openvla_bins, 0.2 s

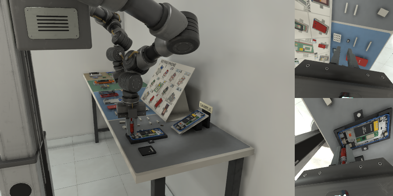R -64 138 893, 1 96 29, 97 -8 22, 15. L -94 -43 1179, 32 85 41, -90 41 -14, 22. Base. Camera 430, 0 -96 -29

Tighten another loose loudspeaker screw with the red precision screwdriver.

128 130 128 128 169 140 1 128 128 128 128 128 128 51 128 128 128
